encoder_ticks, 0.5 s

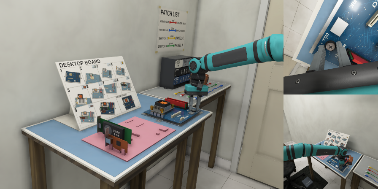R joints 22 17 92 0 71 25, 760 -276 833, 0 0 -100, 72 69 0, 26. Base. Camera 332 849 1225, 54 -79 -28, -82 -57 6
2293,2239,3097,2051,2854,2328,26,0,0,2048

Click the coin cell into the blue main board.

2293,2236,3091,2051,2863,2328,26,0,0,2048
